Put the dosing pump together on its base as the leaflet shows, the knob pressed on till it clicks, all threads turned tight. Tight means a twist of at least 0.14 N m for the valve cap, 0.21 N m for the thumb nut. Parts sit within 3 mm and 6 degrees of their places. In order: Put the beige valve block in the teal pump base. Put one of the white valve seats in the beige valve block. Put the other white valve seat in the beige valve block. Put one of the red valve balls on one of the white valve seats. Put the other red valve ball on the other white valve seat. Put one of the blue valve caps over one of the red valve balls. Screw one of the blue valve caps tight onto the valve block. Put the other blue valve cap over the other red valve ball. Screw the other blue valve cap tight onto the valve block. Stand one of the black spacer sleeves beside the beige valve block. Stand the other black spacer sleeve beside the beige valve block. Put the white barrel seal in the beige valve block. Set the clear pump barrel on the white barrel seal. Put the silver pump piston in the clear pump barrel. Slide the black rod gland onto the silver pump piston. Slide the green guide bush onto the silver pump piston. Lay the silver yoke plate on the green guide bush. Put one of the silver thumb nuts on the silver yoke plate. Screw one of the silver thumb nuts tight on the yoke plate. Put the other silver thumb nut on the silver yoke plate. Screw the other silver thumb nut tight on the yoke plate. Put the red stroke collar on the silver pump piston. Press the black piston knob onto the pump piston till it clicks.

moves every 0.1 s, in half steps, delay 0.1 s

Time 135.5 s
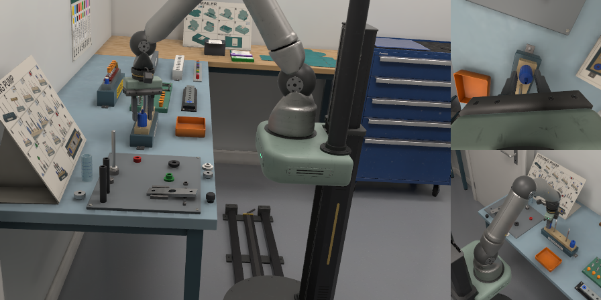C522 R443630631500600500413501451036e509510643

R500500500498436501500
R500500500500486500483
R500500500500544500500
R500500500500590500500
R500500500500610500500
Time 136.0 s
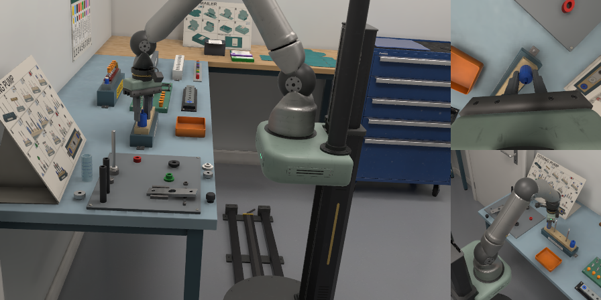C522 R443629631500600500421500439027e509511646

R500500500500614500500e502496460
R500500500500614500500
R500500500500612500500
R500500500500612500500
R500500500500604500500
